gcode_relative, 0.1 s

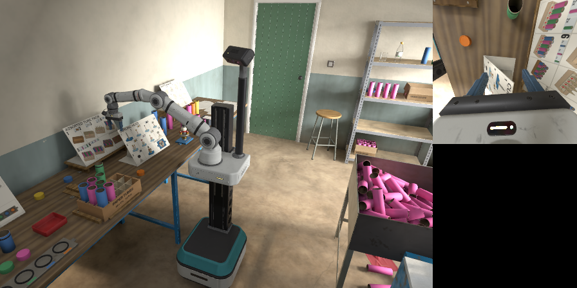R 103 -712 297, 0 0 -100, 12 -99 0, 76. Base. Camera 1504 637 1057, -83 -34 -43, -39 92 1

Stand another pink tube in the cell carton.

M100 (base) -8.8 0.2 -0.3
